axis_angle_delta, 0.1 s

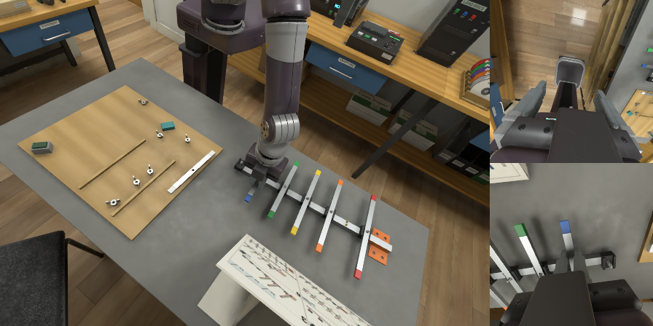R 404 -459 43, 1 0 -100, -100 -9 -1, 13. L 350 25 321, 0 0 -100, 0 -100 0, 94. Base. Camera 479 -797 593, -20 54 -81, 82 55 16

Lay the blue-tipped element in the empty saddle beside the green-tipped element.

right position: 0.0 0.1 -0.4; rotation: -0.24 0.54 0.80 0.1; gripper: 0.0
left position: 0.0 0.0 0.0
base: 0.0 0.0 0.0
